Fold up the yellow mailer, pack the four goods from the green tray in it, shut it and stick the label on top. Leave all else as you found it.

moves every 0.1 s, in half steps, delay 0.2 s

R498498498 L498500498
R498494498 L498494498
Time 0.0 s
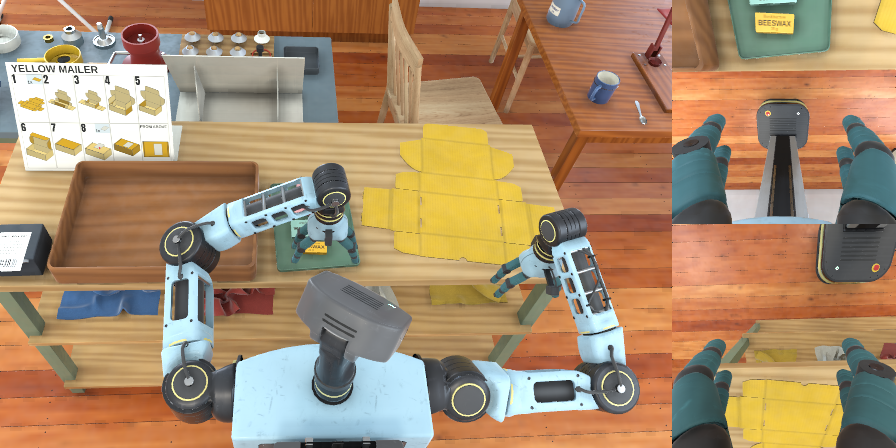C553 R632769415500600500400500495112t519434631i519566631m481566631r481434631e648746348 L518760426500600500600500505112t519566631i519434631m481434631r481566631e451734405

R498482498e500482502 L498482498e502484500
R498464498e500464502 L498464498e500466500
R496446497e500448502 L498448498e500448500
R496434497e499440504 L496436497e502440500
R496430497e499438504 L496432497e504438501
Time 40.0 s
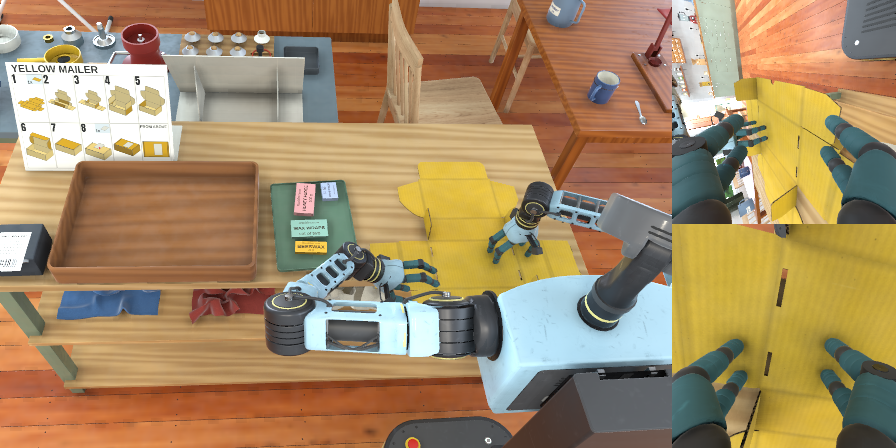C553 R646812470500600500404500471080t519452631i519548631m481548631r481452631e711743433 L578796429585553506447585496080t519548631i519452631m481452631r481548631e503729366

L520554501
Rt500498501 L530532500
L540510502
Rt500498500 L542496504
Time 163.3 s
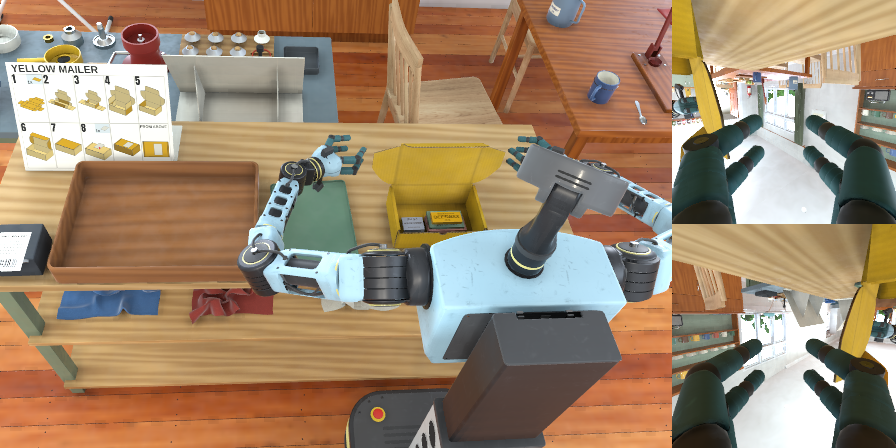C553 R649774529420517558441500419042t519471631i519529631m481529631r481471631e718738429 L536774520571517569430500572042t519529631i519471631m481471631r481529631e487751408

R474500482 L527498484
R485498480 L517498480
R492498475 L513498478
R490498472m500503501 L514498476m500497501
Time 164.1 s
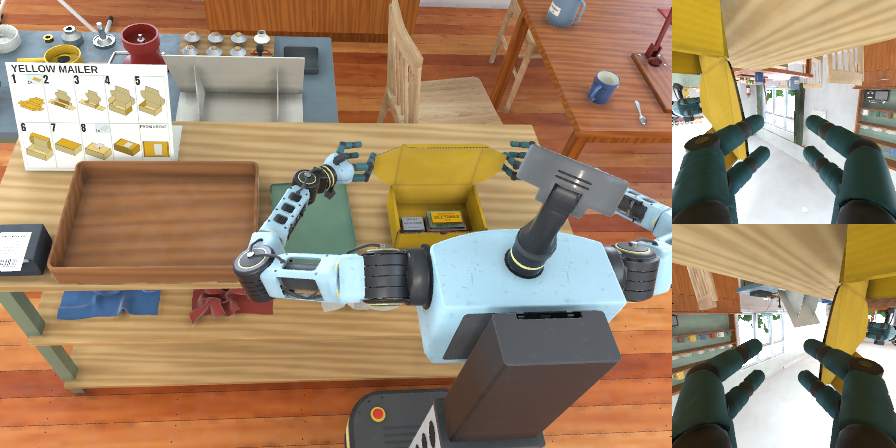C553 R643774523420517557442500419040t519471631i519527630m481523630r481471631e719738427 L543774514570517570429500571040t519529631i519473630m481477630r481529631e485750403

R475502462m500512502 L527500468m500488502
R471500461i500501500m500511502 L533500467i500499500
R467500461 L538500465m500491501
R461500462502496498500m500506501 L543500468502502502500i500501500
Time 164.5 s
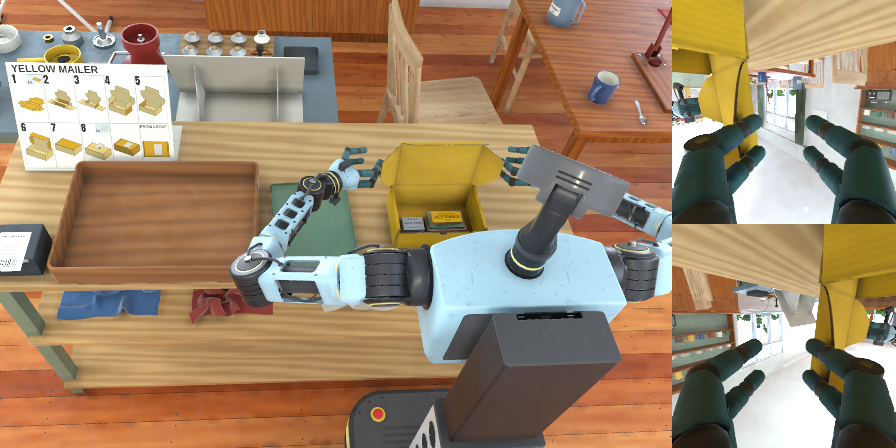C553 R641774518420517557442500418042t519471631i519529631m481528631r481471631e721738424 L547774510570517569429501571042t519529631i519471631m481472631r481529631e484749400

R456500471502484500500 L546500478502514502500m500496500
R452498483500470500500m500502500 L548500489500530500500m500498500
R454498495500458500500m500501500 L548500503500542500500e520510556
R455500503500452498500 L547500513500548500500m500498500
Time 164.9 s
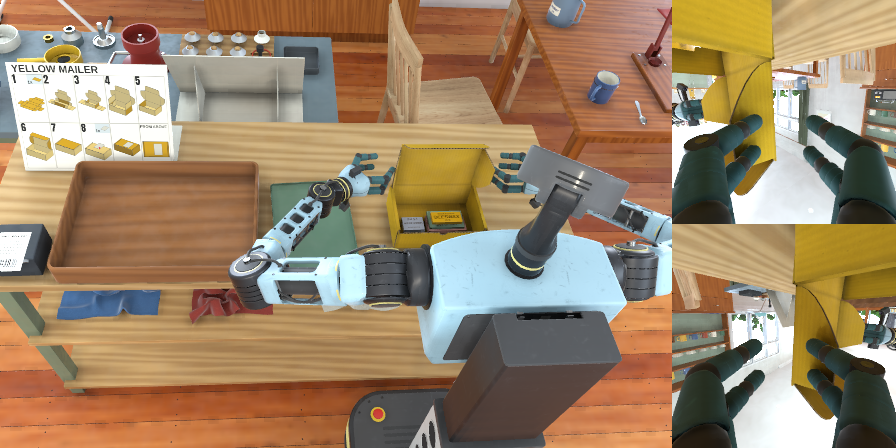C553 R635774512418517555444500417042t519471631i519529631m481533632r481471631e722739422 L553774504571517568431500572042t519529631i519471631m481467632r481529631e483749399

R456500510500450498500m500501500 L544498519500550500500m500499501
R455500516500450498500m500501500e440500580 L541498522500550500500
R459500518500452498500 L537498524500548502500m500499501
R463498519500454498500t500503500i500497500m500496500r500503500 L533498525500546502500t500497500i500503500m500503500r500497500
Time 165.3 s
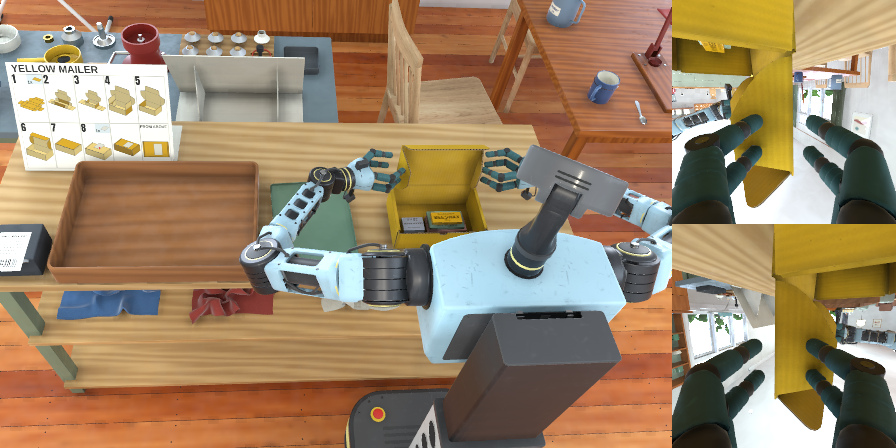C553 R626774512406517528471500404042t519471631i519529631m481531632r481471631e716739432 L563775506588517544455500589041t519529631i519471631m481469631r481529631e487752409

R472498510500456500500t500506499i500491499m500490498r500510498 L524498514500544502500t500495500i500510498m500510498r500491499
R480498499500460500500t500513497i500479495m500478494r500521494 L518498501500542502500t500487497i500521494m500522494r500480495
R487498494500472500500t500521492i500468487m500467486r500533486 L515498496500530500500t500479493i500532486m500534486r500468487
R488498496t500520492i500470486m500467485r500533485 L512498498t500480492i500530485m500533485r500468485
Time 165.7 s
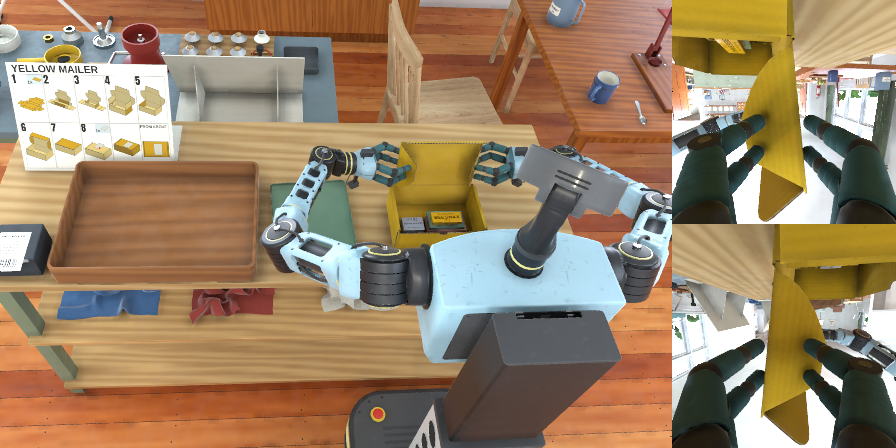C553 R620774514401517501499500400034t519475630i519525630m481527631r481474631e704739445 L568775509597517518482500598033t519525631i519476631m481472631r481525631e497753424

R488498500t500510496i500484492m500480491r500521490 L512498504t500491497i500513494m500518492r500482492
R489498504t500511497i500484493m500483493r500520491 L509498505t500491497i500513494m500513495r500482492
R489498506t500509498i500485493m500485494r500518492 L509498507t500493498i500513495m500511496r500484493
R485498506t500511496i500481490m500481491r500521489 L513498508t500490496i500518491m500516493r500480490
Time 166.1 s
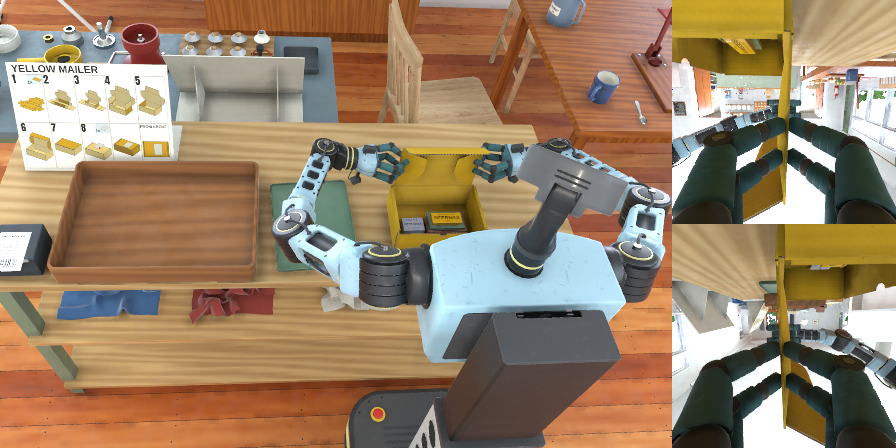C553 R618775514402517492508500400000t519490625i519506624m481508625r481492625e698740450 L570774509598517508492500600000t519510626i519495624m481493625r481509626e503753430

R483498506t500511495i500479487m500479488r500522487 L515498506t500489496i500520489m500518491r500479489
R481498503t500512494i500478486m500478487r500523486 L517498507t500488495i500521487m500519490r500477487
R479498503t500513493m500476485r500524484 L519498505t500487494m500521487r500476486
R477498503t500514493i500477485r500525484 L521498505502500500500i500522486m500522486r500475484
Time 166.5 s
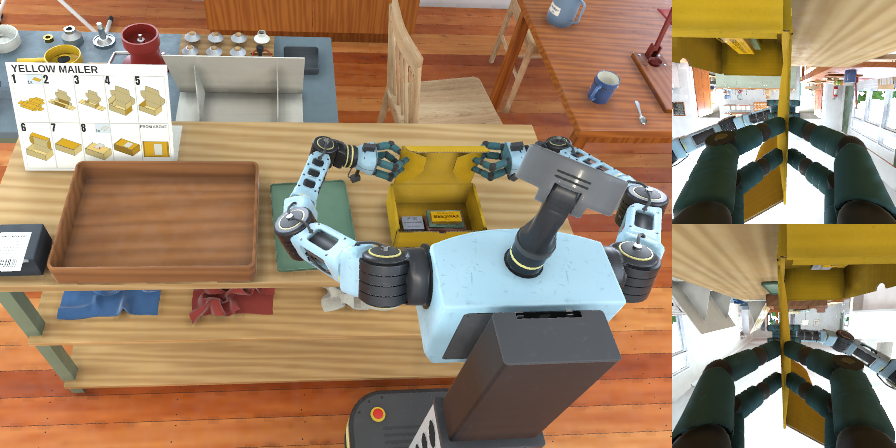C553 R618775515402517492508500400000t519492626i519506625m481508626r481493626e696740450 L569775511598517508492500600000t519509626i519495625m481493626r481508626e504752431

R476498498m500475484r500526483 L522498501t500486493m500523486r500474484
R477498495 L525498498i500523485m500524485r500473483
hold
hold
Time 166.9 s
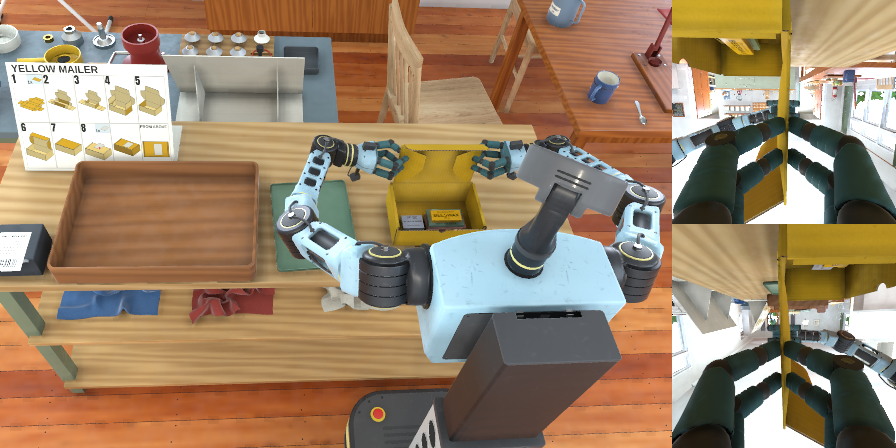C553 R618775517402517492508500400000t519492626i519506625m481507626r481493626e695740451 L569775512598518509491500600000t519509626i519495625m481494625r481508626e505752432

R475498492 L525498496
Rt500511495i500482489m500481489r500520488 Lt500489495i500518489m500519489r500479488
R475498492500498500500t500504499i500494497m500493497r500507497 Lt500496499i500506497m500507497r500492497
Rt500499500i500501500m500501500r500499500 Lt500501500i500499500m500499500r500501500
Rt500497500i500503500m500503500r500497500 Lt500503500i500497500m500497500r500503500
hold
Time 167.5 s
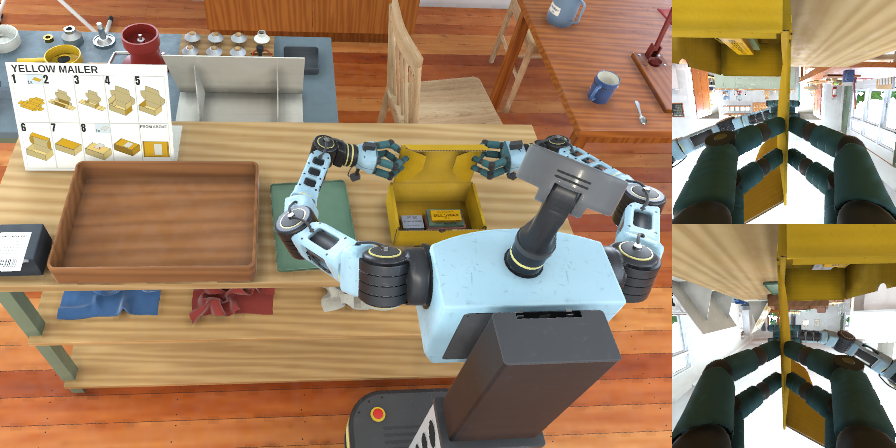C553 R618775516402518492508500400000t519491626i519506625m481508626r481492626e695740451 L569775512598518509491500600000t519510626i519495625m481493625r481509626e505752432

Rm500501500 Li500499500
R499498496t500495501i500506501m500505501r500496501 Lt500505501i500494502m500495502r500504501
R503498494t500490503i500512504m500510503r500490503 L499498494t500510503i500487504m500489504r500509503
R507498493t500486505i500516506m500514505r500487505 L493498491t500512504i500483505m500485505r500512504
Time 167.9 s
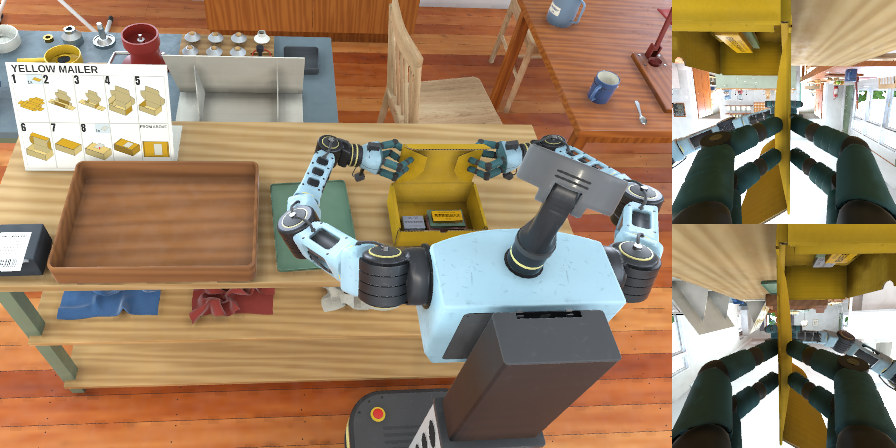C553 R615774516402518491509500400006t519488626i519510625m481511626r481488626e694740452 L572774512598517508492500600005t519513626i519491625m481490626r481513627e505752433

R518498490t500491504m500515505r500487504 L484498487t500508503i500486504m500484504r500513504
R526498490i500506502m500513504r500490503 L476498486i500493502m500486503r500511503
R538498489m500509502r500497500 L464500485t500501501i500498501m500490502r500506502
R548500491r500501500 L452500483r500499500
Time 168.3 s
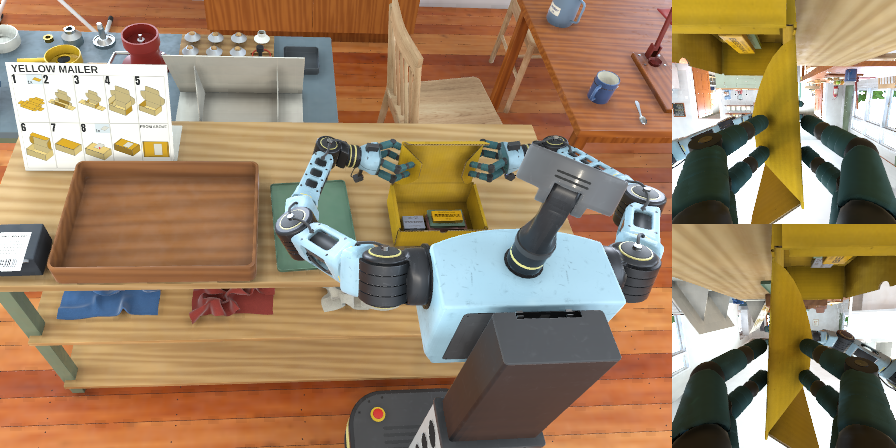C553 R617774515402518492508500400033t519475631i519524631m481526631r481475631e695740451 L571774511598517508492500600032t519524630i519476630m481475631r481526631e504752432

R559500495m500499500 L442500483i500501500m500501500r500496499
R566496494t500494500i500506500m500501499r500496500 L436498484498500500500t500493498i500510498m500514497r500486496
R558482488501500492500m500500499r500495500 L445496476490498502500t500483494i500525491m500530490r500473490
R550462479503500480500m500500499 L457494465477494505500t500496500i500503500m500504499r500496500
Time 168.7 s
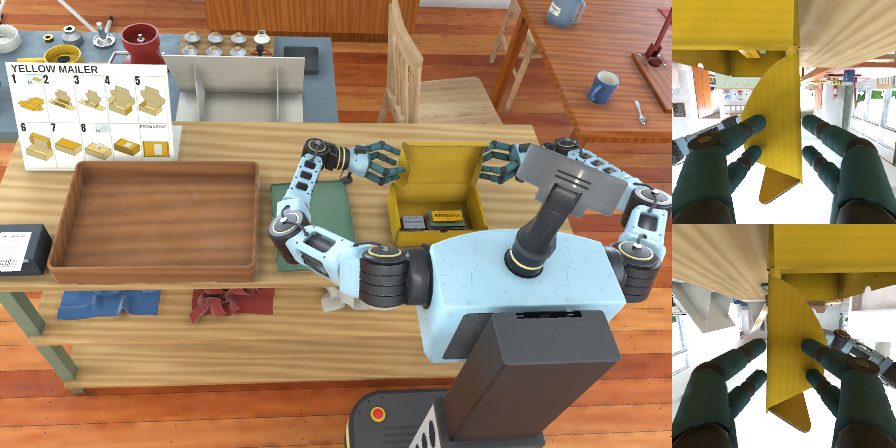C553 R625774514402518492508500400034t519475631i519525631m481531632r481473631e699740449 L563775509598517509491500600033t519525631i519475631m481469632r481527631e501752429

R552432465504500462500r500498500 L456492445460490510500i500499502m500500501r500502502
R560408452504500446500e572402452 L448490428443486514500i500490505m500493504r500509505
R556392448508500432500e564390449 L449492420431476518500i500494502r500505502
R538388449511502423500 L462496418424464523500i500497501
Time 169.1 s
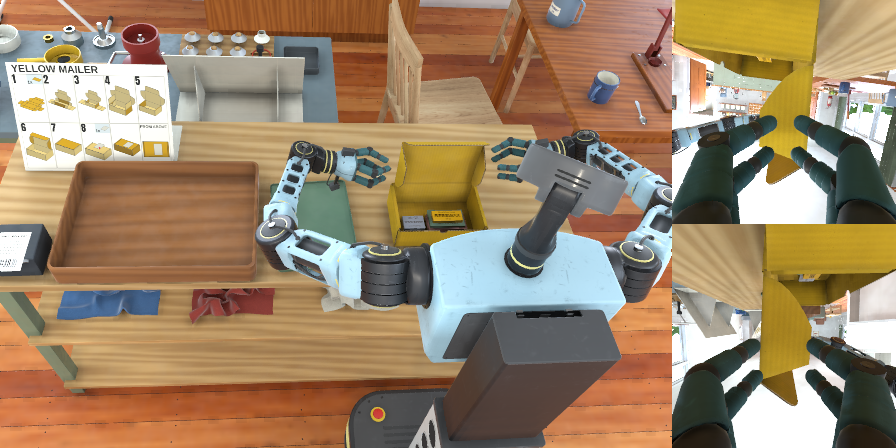C553 R635768511405531493508500400045t519469631i519530631m481531631r481469631e707734444 L554774503597522510487515598018t519518630i519484630m481481630r481517630e494750423

R502392460519506410500 L485506425418448532500
R466398473527510401500 L504512432415434540500
R438402483534512394500 L519514438413426544500
R427408489538514392500e401368554 L527516441416422546500
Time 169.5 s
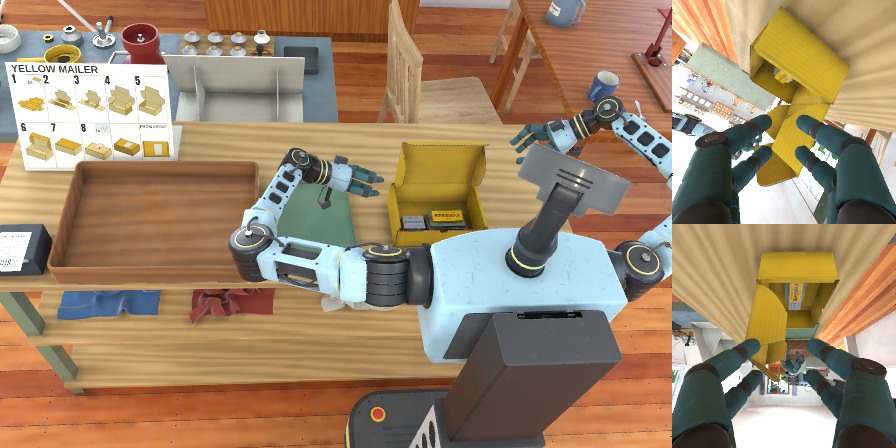C553 R640751503429571499506505400045t519469631i519530631m481531631r481469631e716716436 L548774489589543517460551576023t519520631i519480631m481480631r481520631e482739408

R419420498538514405500e374372556 L538518447429424554500
R417438512536512422500e363390549 L551524453448428565500
R414466532532510450500 L570530462478438582500
R414490550526506476500 L583534474505450592500
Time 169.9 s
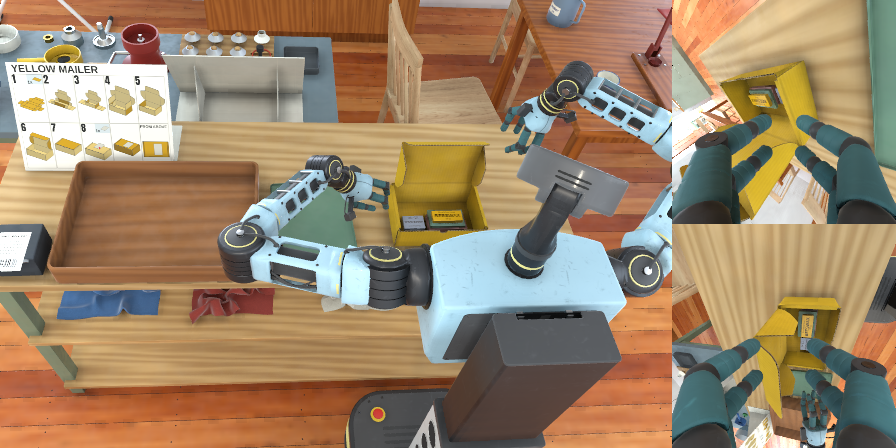C553 R629737502481596520507522403045t519469631i519530631m481531631r481469631e703696443 L553779479561576523421557522023t519520631i519480631m481480631r481520631e478729402

R412508562524502491500 L579526485520464586500
R416514562522500499500 L566516492522476568500e600546628
R430512552520498501500 L539508494514486541500e575540578
R444508536516500502500 L519504493e541528536
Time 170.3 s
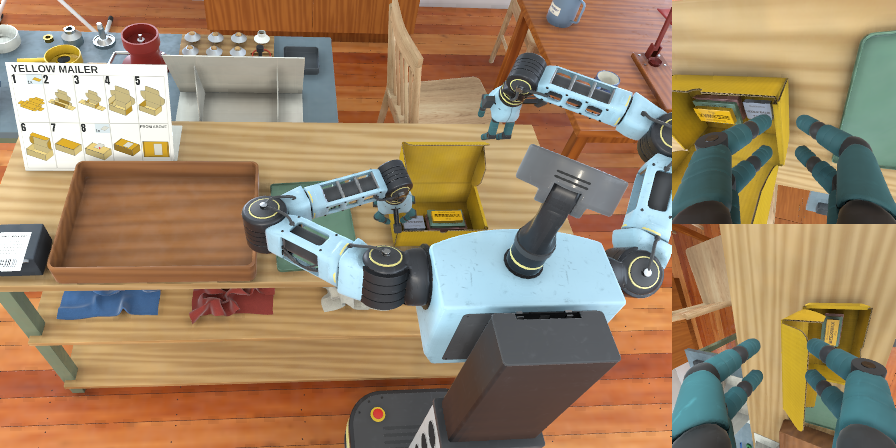C553 R615735511498594534508535406045t519469631i519530631m481531631r481469631e683687450 L564785475510594533401513496023t519520631i519480631m481480631r481520631e487733422

R465502519 Le517516511
hold
hold
hold
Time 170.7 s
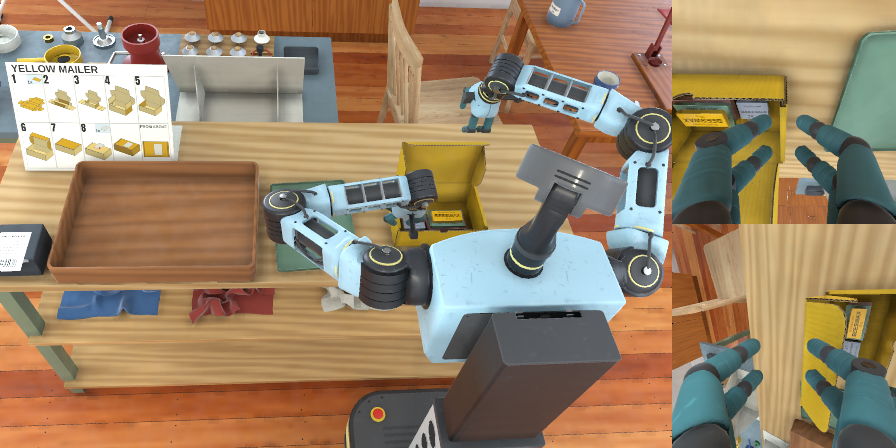C553 R606736517497591542507542409045t519469631i519530631m481531631r481469631e673688454 L568785475497593538400500492023t519520631i519480631m481480631r481520631e496738432

hold
hold
hold
L500524516
L501548533
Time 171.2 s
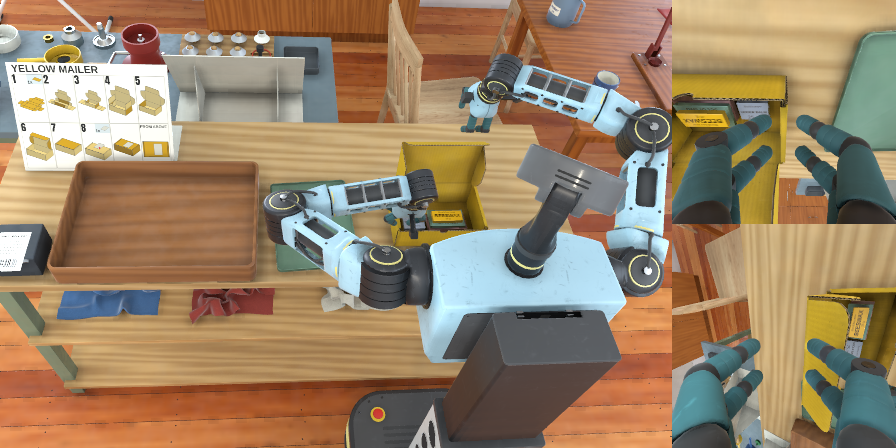C553 R606736518497591542507542410045t519469631i519530631m481531631r481469631e673688454 L568786475497593537400500492023t519520631i519480631m481480631r481520631e497738432

L501562536
L500558530i500501500m500501500r500499500
L499548520t500496499i500508498m500507498r500493498
R503502496 L498536514t500496500i500505500m500505500r500496500
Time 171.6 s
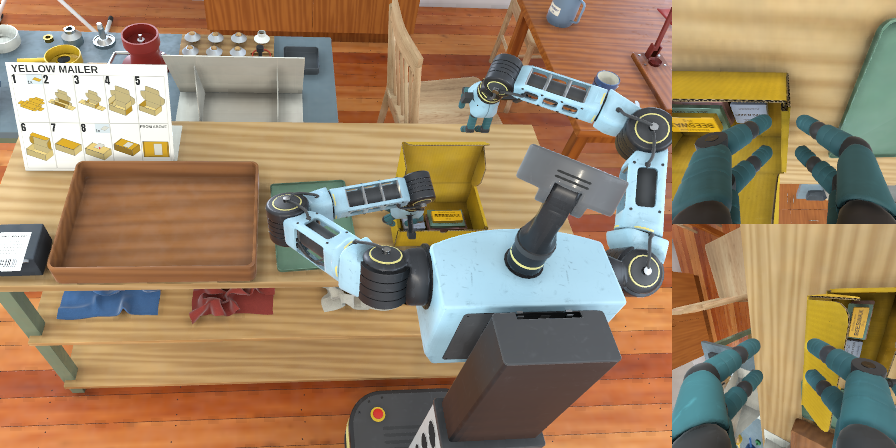C553 R606736518497591542507542410045t519469631i519530631m481531631r481469631e673688454 L568793480497593537400500492023t519520631i519480631m481480631r481520631e498741432

R505514497 L499522506i500505500m500505500r500496500
R507530497 L500512502t500497501i500503501m500503501r500497501
R505536491 Lt500496500i500504500m500504500r500496500
R504532484 Lt500496500i500505500m500505500r500496500
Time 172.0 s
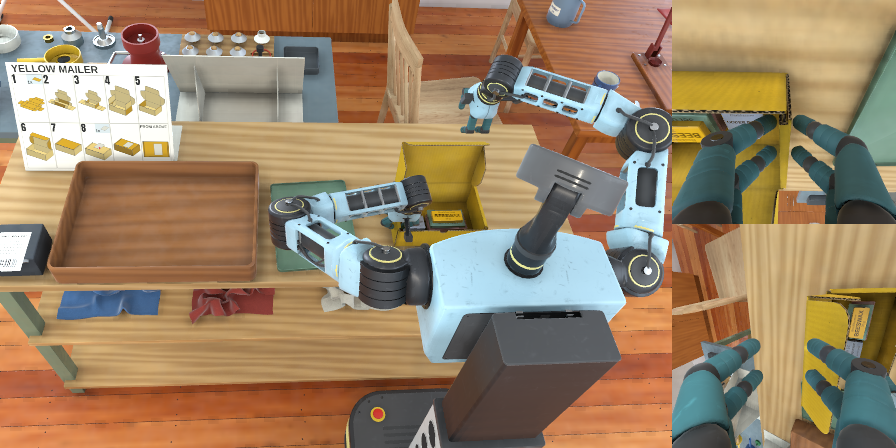C553 R606737518497591542507542410045t519469631i519530631m481531631r481469631e673688454 L567799482497593537400500492014t519516631i519486631m481485631r481515631e499743432

R503522480 L502502498t500495500i500505500m500505500r500495500
R503518482 Lt500498500i500501500m500505500r500498500
R502516484 L500502498t500495498i500510496m500509496r500491496
R502518486 Lt500484492i500525486m500524486r500475486
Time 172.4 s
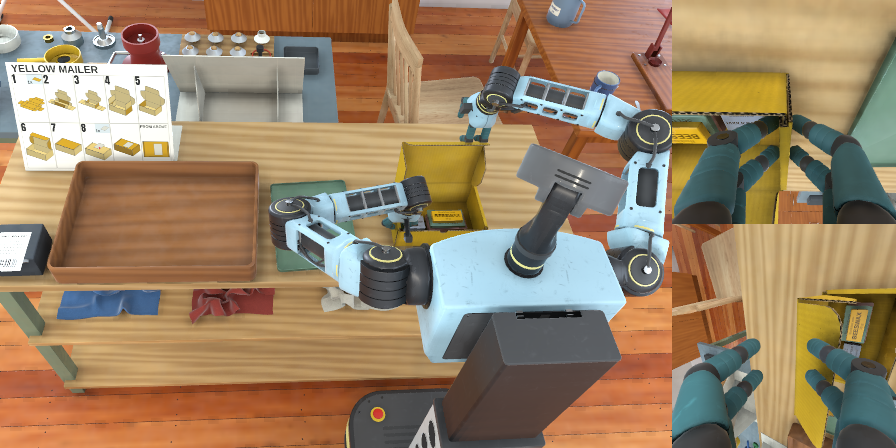C553 R606743515497591542507542410045t519469631i519530631m481531631r481469631e675689454 L567800483497593537400500492007t519512631i519489632m481489631r481512631e499744432

R502518486498500500500 Lt500475485i500537473m500536473r500463474
R502520488 Lt500474484i500537471m500537471r500462472
R502520488496500499500m500501500 Lm500536472
R501522490494500499500 Lt500476485
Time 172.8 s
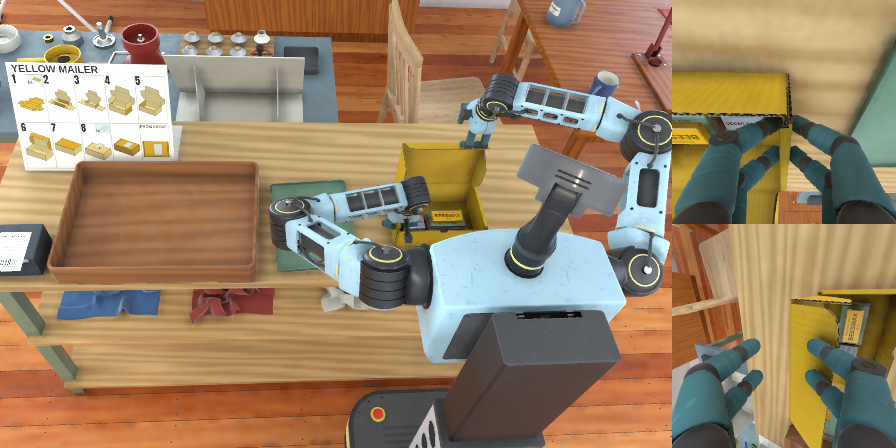C553 R607746513497591542507542410045t519469631i519530631m481530631r481469631e676690454 L567800483497593537400500492003t519510630i519491630m481491630r481510630e499744432

R501522492494500499500i500501500 Li500536472
R501524496492500499500
R500524498492500501500i500501501
R500524498490500501500i500501501m500502501
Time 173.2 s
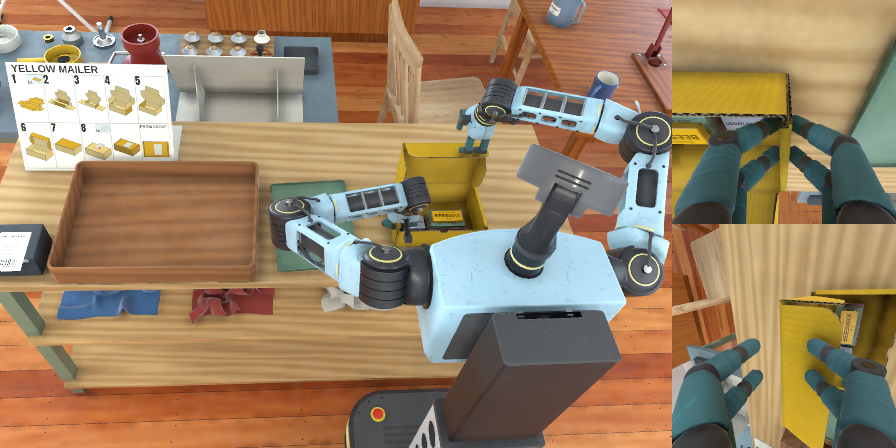C553 R607750512497592539508539408045t519469631i519530631m481530631r481469631e676691455 L567800483497593537400500492003t519510630i519491630m481491630r481510630e499744432

R500524498488500500500
R500524500488500498500
R500524500488500498500i500502500m500501500
R500526498484500500500t500501500i500499500m500499500r500501500
